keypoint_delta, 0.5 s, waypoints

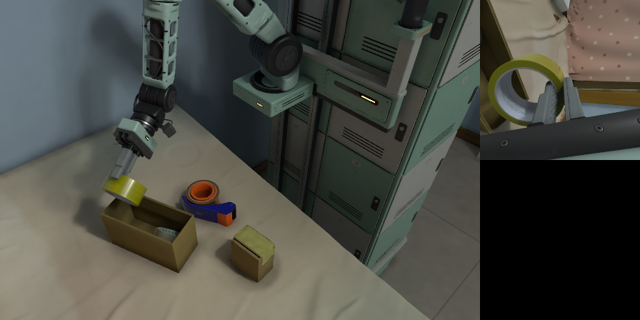R -285 603 610, -33 42 -84, -18 -91 -38, 12. Camera 844, -1 67 74, 100 1 0

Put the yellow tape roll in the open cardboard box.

R502579498499490496503511504
